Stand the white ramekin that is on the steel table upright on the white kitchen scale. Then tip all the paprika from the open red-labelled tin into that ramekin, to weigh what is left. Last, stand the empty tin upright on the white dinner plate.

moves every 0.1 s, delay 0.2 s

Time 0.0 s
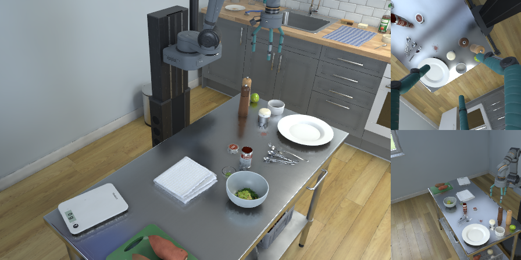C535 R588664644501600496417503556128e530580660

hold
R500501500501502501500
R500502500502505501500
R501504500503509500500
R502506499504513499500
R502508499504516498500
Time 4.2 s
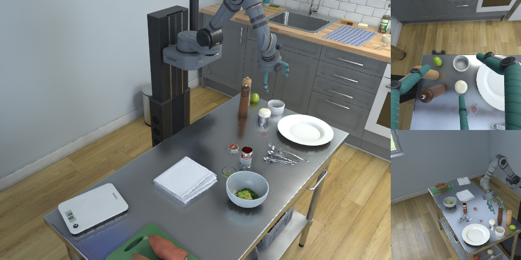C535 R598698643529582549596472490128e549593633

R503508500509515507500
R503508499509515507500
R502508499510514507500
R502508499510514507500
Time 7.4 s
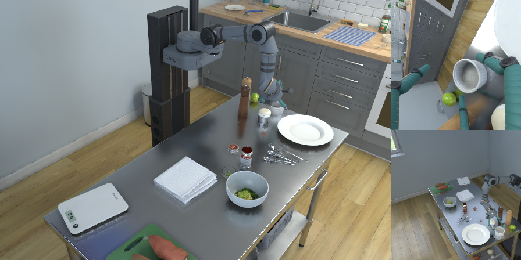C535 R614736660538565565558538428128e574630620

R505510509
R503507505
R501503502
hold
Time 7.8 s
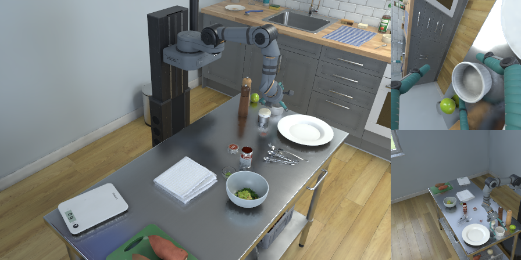C535 R616741664538565565558538428128e578634623

R500500500500500500462
hold
hold
hold
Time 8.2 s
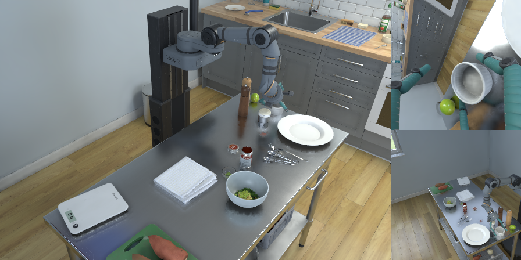C535 R616741664539565565558538428125e579635623

hold
hold
hold
hold
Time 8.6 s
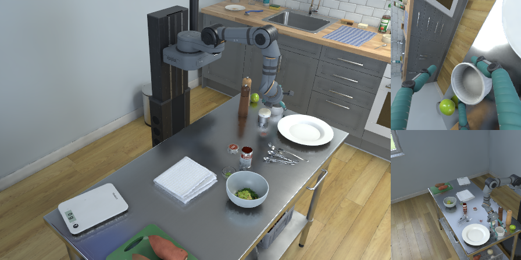C535 R617741664539565565558538428103e579635623

hold
hold
R500491500
R500480499
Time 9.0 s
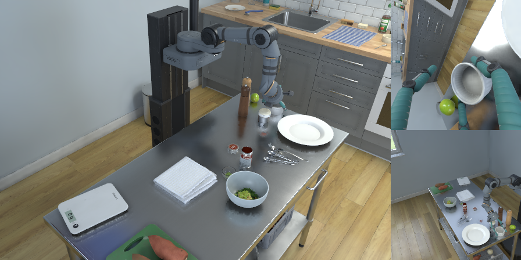C535 R616741664539565565558538428102e579635623

R498466495500501500500
R494457490500503500500
R488459476500508500500
R482468464501511500500
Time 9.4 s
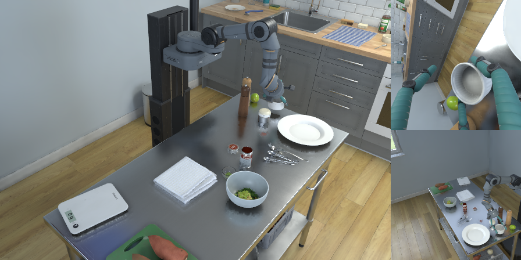C535 R616731663540566564557537427102e576627624

R478478455501513500500
R477485451501515500500
R476488451500515500500
R476489452500515501500
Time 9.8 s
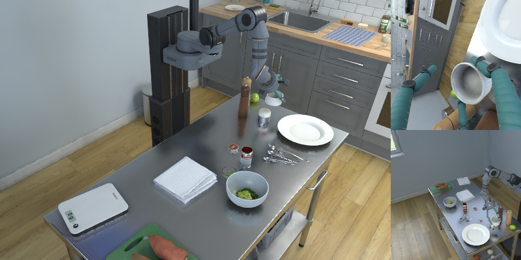C535 R608718646550566556543537418102e562613619

R476489451500515501500
R477489450499515500500
R478489452499515500500
R479490457500514501500
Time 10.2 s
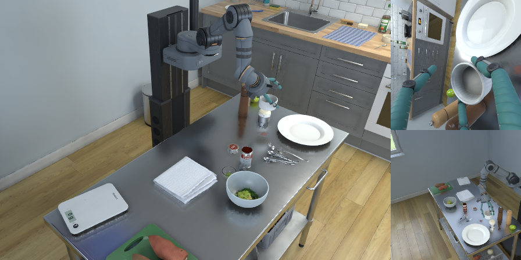C535 R598713625561566543523538410102e546609610

R483492467500511501500
R489495477499507500500
R496498489
R499499497500501500500
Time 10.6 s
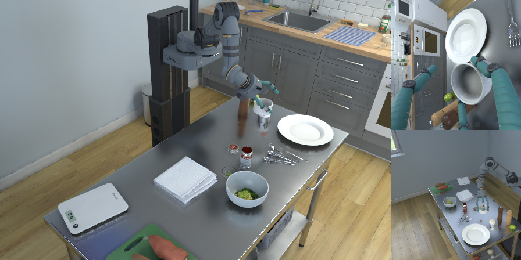C535 R589709607568566530505537407102e532606606

hold
hold
R500500500
B500494500
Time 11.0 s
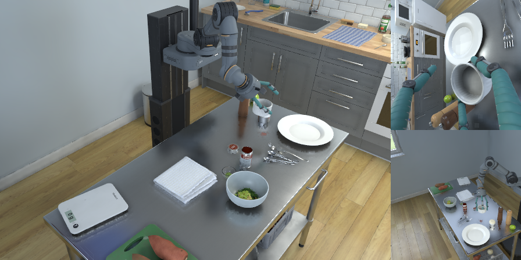C535 R589709606569566530504537407102e531606606

B500483500
B500471500
B500460500
B500451500
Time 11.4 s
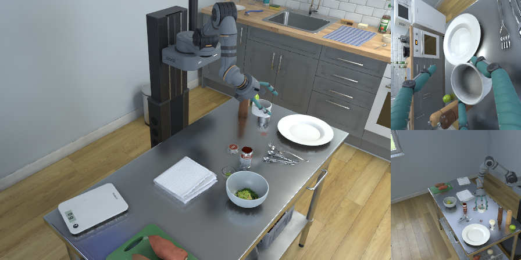C535 R587709603568567529504537407102e529606604

B500444500
B500439500
B500435500
B500434500
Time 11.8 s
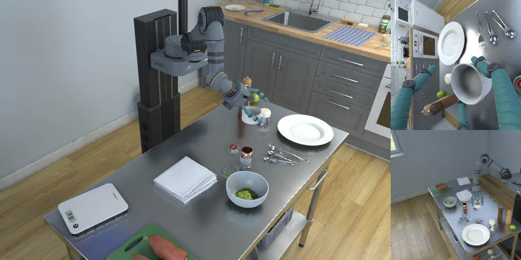C535 R572709586569567530504537407102e516606589

B500435500
B500439500
B500445500
B500453500
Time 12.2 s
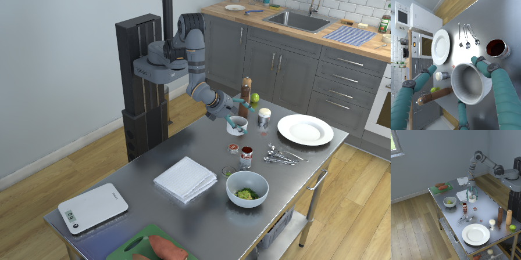C535 R551709562569566530504537407102e493606562

B500462500
R501499502499500501500 B500472500
B500483500
hold
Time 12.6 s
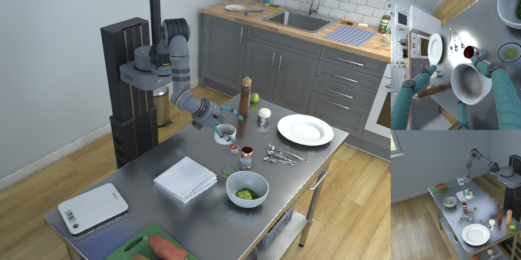C535 R540709549569566530504537407102e484606551

hold
R495500495500502500500 B500500500
R486500487500505500500
R472500475500509500500
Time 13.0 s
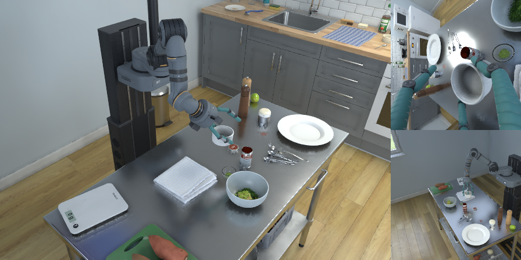C535 R539709548568567529504537407102e481605548

R464499469500512500500
R461499467500513499500
R460499466500513500500
R458500463500514500500
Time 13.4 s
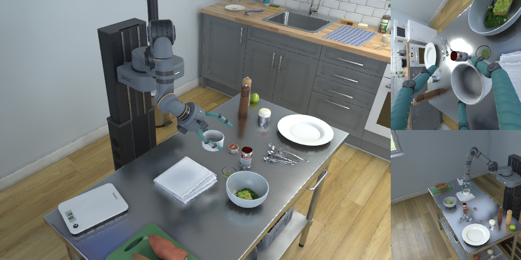C535 R524709534573566517488537408102e468605544

R457500463500514500500
R457500463500514500500
R457499464500514500500
R457500465500514500500
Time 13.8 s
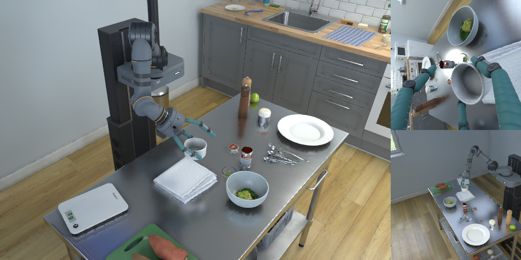C535 R506709518575566502470538412102e452606541

R457500465499514500500
R456501466499515500500
R454502468500516500500
R453503470500516500500
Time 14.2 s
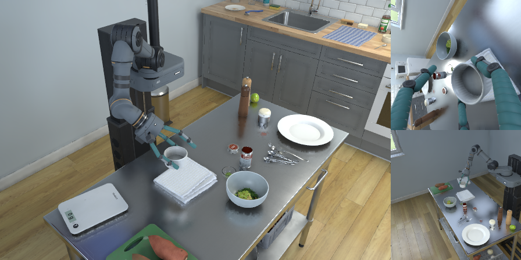C535 R490709505575565488454537419102e442608540

R451503472499517500500
R450504474499517500500
R450505476500517500500
R449506477500517501500
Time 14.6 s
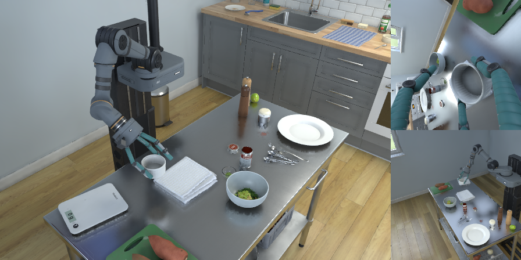C535 R469711492570565470436538433102e429611540

R448507479500518501500
R448507481500518500500
R447508482500518500500
R447508482500518501500
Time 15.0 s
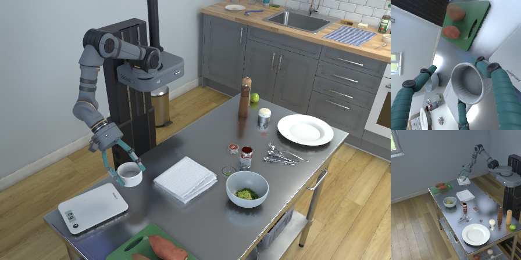C535 R447714482560565453421538451102e417614541

R449508483500518501500
R454512485500517501500
R460517487500514501500
R472525491500510501500
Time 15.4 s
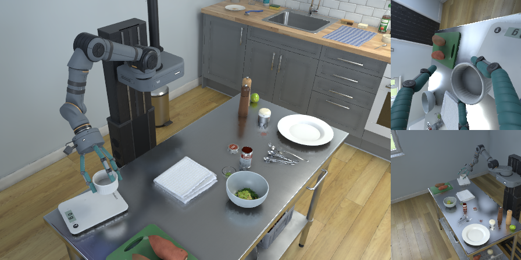C535 R422719473544565438411538476102e406620543

R484530495500506500500
R494528498
R499522500500501501500
R501511501
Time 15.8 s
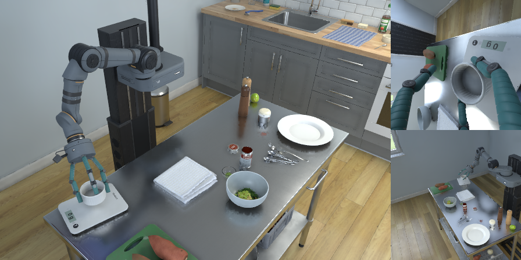C535 R413729470538565434409538485102e402628542

R501503501
hold
hold
R501500500
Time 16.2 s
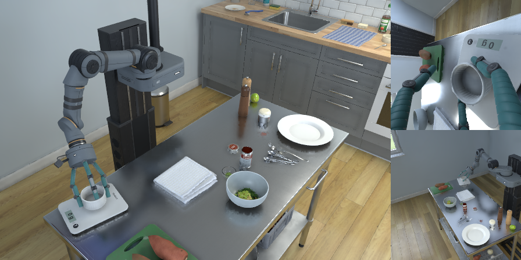C535 R413733470537565434408538486102e402633541

R500502500
R500504500
R499504499501500500500
R499504499
R499505500
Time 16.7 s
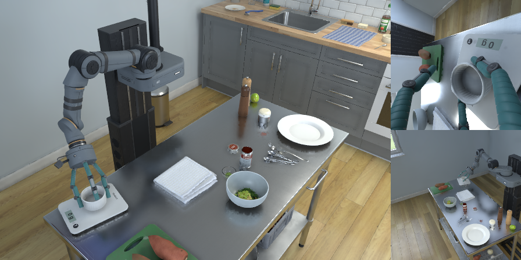C535 R413734470537565434409538485102e402634540

R500505501
R500504500
R500504500
R500499500
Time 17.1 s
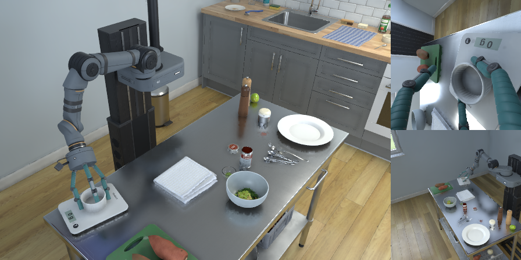C535 R413737470537565434409538486102e401635540

hold
hold
hold
hold
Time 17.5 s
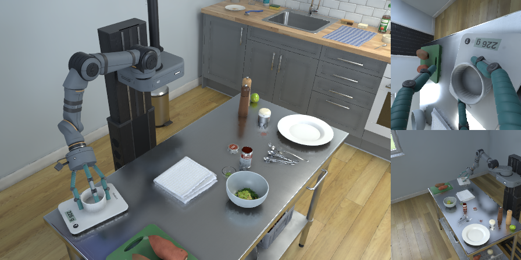C535 R413737470537566434408538486102e401635540

hold
R500500500500500500526
hold
hold
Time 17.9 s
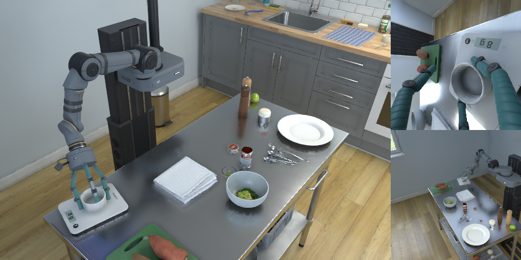C535 R413736470537566434408538486102e401635540

hold
hold
hold
hold
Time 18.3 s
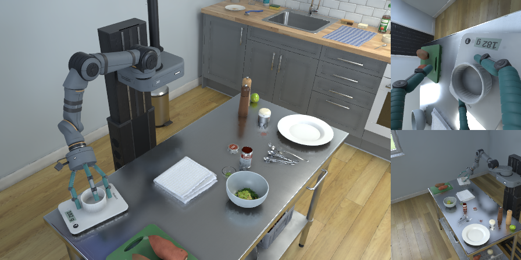C535 R413736470537565434408538486122e401635540

hold
hold
hold
R498493504
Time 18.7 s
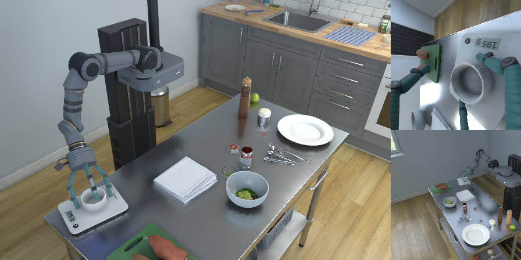C535 R413736470537566434408538486128e401635540

R495483508
R492470514
R493462518500499500500
R504460520499494501500
